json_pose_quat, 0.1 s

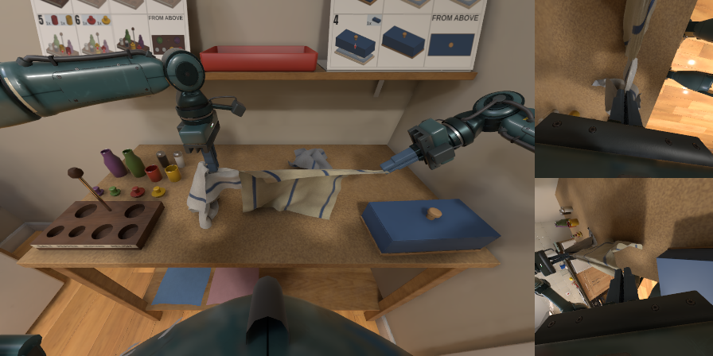R 471 -304 232, 0 73 -68, 1 -68 -73, 3. L 471 137 238, 1 -5 -100, -100 1 -1, 3. Base. Head 0 41. Camera 113 0 511, 75 0 -66, 0 -100 0
{"right": {"position": [0.471, -0.304, 0.232], "rotation": [0.401, -0.916, -0.002, -0.002], "gripper": 0.003}, "left": {"position": [0.471, 0.137, 0.238], "rotation": [0.013, 0.702, -0.712, 0.021], "gripper": 0.003}, "base": [0.000, 0.000, 0.000], "head": [0.001, 0.722]}

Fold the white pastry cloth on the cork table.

{"right": {"position": [0.471, -0.321, 0.231], "rotation": [0.384, -0.923, 0.003, -0.004], "gripper": 0.002}, "left": {"position": [0.472, 0.149, 0.237], "rotation": [-0.002, 0.705, -0.709, 0.003], "gripper": 0.000}}
